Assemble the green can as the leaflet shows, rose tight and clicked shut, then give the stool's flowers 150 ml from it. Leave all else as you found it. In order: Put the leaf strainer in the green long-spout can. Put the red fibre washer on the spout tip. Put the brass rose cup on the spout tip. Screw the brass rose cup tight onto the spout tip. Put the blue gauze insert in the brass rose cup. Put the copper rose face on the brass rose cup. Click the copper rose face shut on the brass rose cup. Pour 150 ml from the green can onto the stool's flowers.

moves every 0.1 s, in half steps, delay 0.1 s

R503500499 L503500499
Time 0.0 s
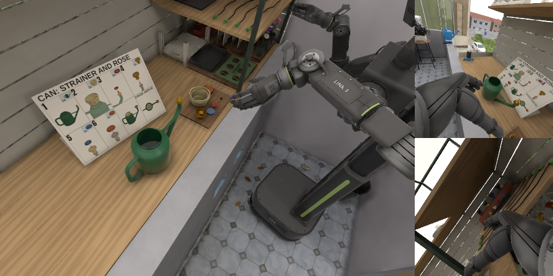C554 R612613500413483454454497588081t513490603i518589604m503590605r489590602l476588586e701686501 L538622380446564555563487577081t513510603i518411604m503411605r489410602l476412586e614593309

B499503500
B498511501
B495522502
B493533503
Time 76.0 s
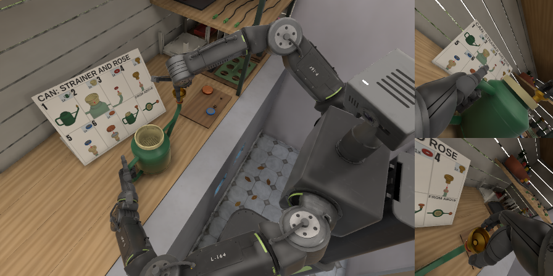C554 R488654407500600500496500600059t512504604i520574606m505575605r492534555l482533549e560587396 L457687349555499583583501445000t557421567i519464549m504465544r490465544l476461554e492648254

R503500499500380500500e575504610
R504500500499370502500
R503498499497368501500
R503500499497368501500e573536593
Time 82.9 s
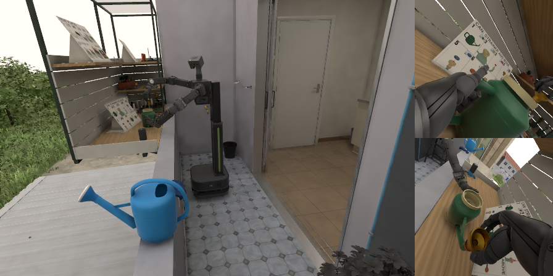C520 R340588815500600500473500404045t513511605i520568605m505568605r492534555l482533549e396546891 L352621750490499600600501510000t557421567i519464549m504465544r490465544l476461554e439582698

R501500502500506500500t503536489i499482497m500483495l501501498
R500500500500546500500t503537487i498480496m499481494r500500498l501501498e513464510
R500502500500590500500r500500498
R502502499500622500500r500500498l500500498
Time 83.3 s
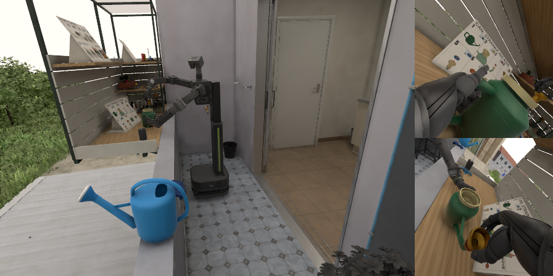C520 R340588815500600501452501413043t512512604i520567605m504568605r492534552l483534547e397541892 L353621750490499600600501510000t557421567i519464549m504465544r490465544l476461554e439582698

R504500498500632500500r500500498l500500498e531394461
R502500499500636500500
R501500502501634502500t505535489i498481496m501482495r500500498l500500498e508438421
R501500502502612504500t506533491i498483497m500483496r500500498
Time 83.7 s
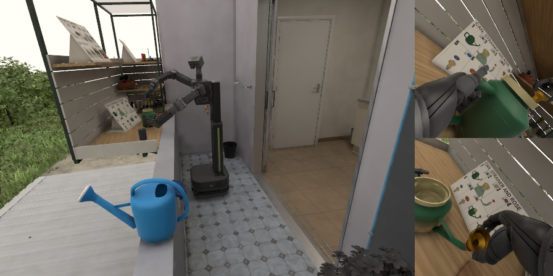C520 R340588814501600500404501473043t509512604i520567605m505568605r492534550l482534545e401525883 L352621750490499600600501510000t557421567i519464549m504465544r490465544l476461554e439582698

R501500502502584504500t507530492i498484497m500484496
R501500502501550502500t509527494i498487498m499486497r499501499l500501499
R501500502t512524495i497489498m499488497
Rt513520497i497491499m499491498
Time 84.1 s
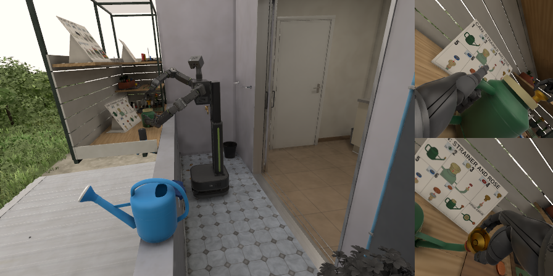C520 R340588815500600500401500511042t506512604i521566605m506567605r492534548l482535543e401523876 L352621750490499600600501510000t557421567i519464549m504465544r490465544l476461554e439582698

Rt514518497m499492498r500501499
Rt514521496m499491498
R502500499500506500500t514529493i498486498m499488497r500501499
R502500499500528500500t514536488i497482496m500484495
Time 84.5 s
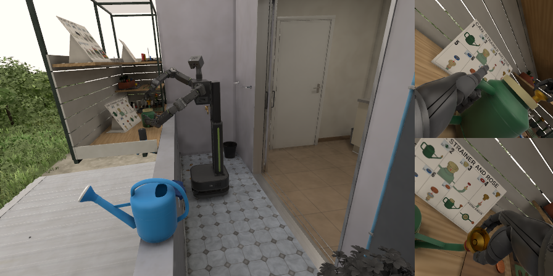C520 R340588815500600500401500512042t508512604i520567605m505566605r492535547l482535543e401523876 L352621750490499600600501510000t557421567i519464549m504465544r490465544l476461554e439582698

R501500497500552500500t514538487i497480496m500483495r500501500
R503502497499566498500e497496436
R503502497500564500500t516537487
R503500497500544500500t519535489i497483496m499485495
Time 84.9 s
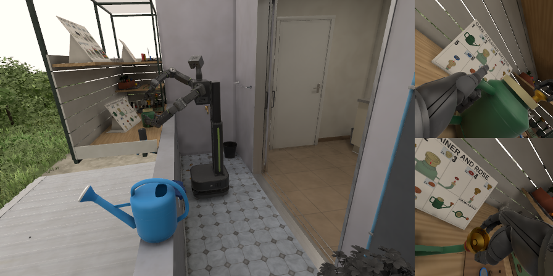C520 R340588815500600500409500542041t504513604i521566605m506566605r492536547l482535543e400523867 L352621750490499600600501510000t557421567i519464549m504465544r490465544l476461554e439582698

R502500499t521529492i497487497m498488497
Rt519523496i496489498m498490498
Rt517518498i496492499m498492499
Rt515515498i496492499m500494499
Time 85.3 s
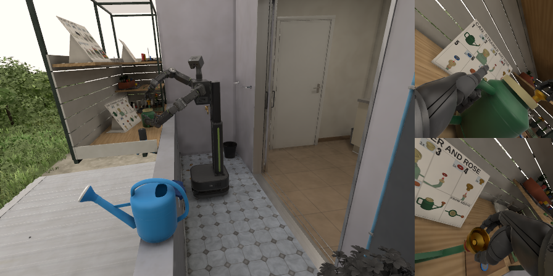C520 R340587815499600501413499550040t508514604i520568605m504565605r492536547l482535543e400523865 L352621750490499600600501510000t557421567i519464549m504465544r490465544l476461554e439582698

R502504495t509509499i499493499m500497499 Ll500500498
Rt502503500i501497500m500499500
Rt498499500i501499500m500501500
Rt499498500i501500500m500501500
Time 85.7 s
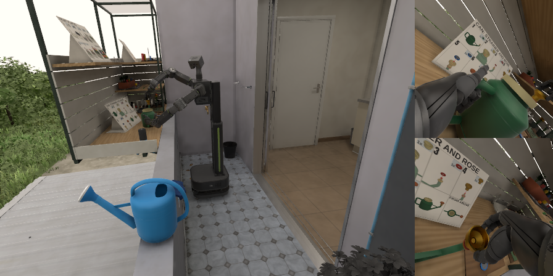C520 R340587815499600501414499551043t507513604i520570605m504566605r492536547l482535543e400523865 L352621750490499600599501510000t557421567i519464549m504465544r490465544l476461553e439582698

Rt500498500i500501500m500502500
Rt501497500i500502500m500502500
Rt502493500i500505500m500505500r500499501l500499501
Rt504489500i500510500m501511500r500500503l500499503
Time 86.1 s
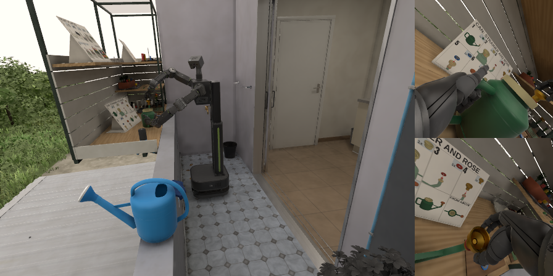C520 R340588815500600500414499551050t507509604i520572605m503570605r492536547l482535543e400523865 L352621750490499599599501510000t557421567i519464549m504465544r490465544l476461553e440582698

Rt504493500i500507500m502511500r500499504
Rt504497500i500502500m502505500r500499502l501499505
R501498502t502497500i500501500m501502500r500498503
R502480504t502492500i500507500m500506500r500499503l500499503
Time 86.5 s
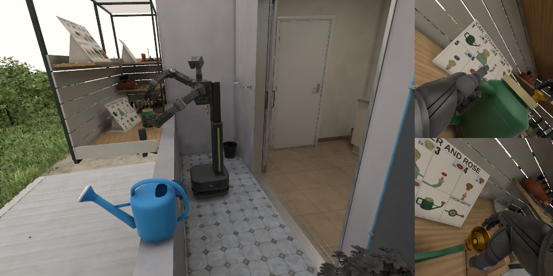C520 R340588815500600500414500551065t512501604i520579605m505579605r492534551l482533548e400523864 L352621750490499600599501510000t557421567i519464549m504465544r490465544l476461553e440582698

R504460509t501488499i500510499m500511500r500499503
R514456538494502502500i500508499l500500501e528458536
R524472572488502507500r500500502e538452571
R531506600482504510500e535472609
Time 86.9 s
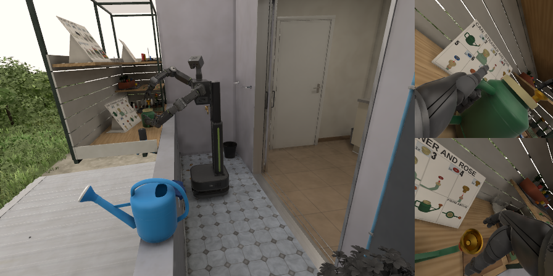C520 R342582820498600498414499551081t512490603i520589604m505589605r492533554l482533550e404517870 L352621750490499600600501510000t557421567i519464549m504465544r490465544l476461553e439582698

R535538609481502512500
R532568602480504510500
R532586591480502510500e507556621
R529596585480504510500e503582620
